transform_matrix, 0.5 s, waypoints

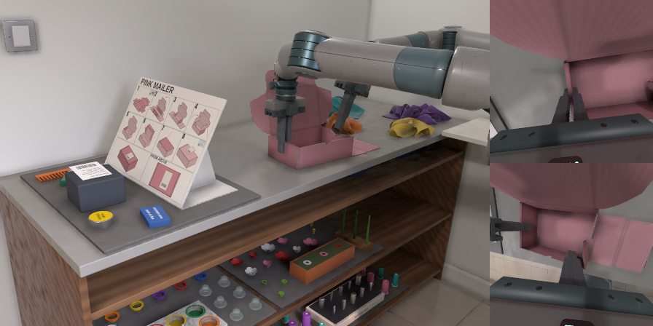R 629 -142 948, 10 34 -94, -27 -90 -35, 0. L 728 43 890, 0 0 -100, -29 -96 0, 8. Base. Camera -78 1256 1381, 58 -73 -35, -78 -63 2
right matrix: 0.959 -0.266 0.097 0.629 -0.283 -0.897 0.339 -0.142 -0.003 -0.353 -0.936 0.948; gripper: 0.000
left matrix: 0.956 -0.294 -0.003 0.728 -0.294 -0.956 -0.001 0.043 -0.002 0.002 -1.000 0.890; gripper: 0.008
base: 0.000 0.000 0.000

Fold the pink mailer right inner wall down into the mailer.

right matrix: 0.957 -0.217 0.192 0.620 -0.281 -0.853 0.439 -0.264 0.068 -0.474 -0.878 0.952
left matrix: 0.955 -0.295 -0.004 0.728 -0.295 -0.955 0.001 0.043 -0.004 0.000 -1.000 0.890; gripper: 0.000
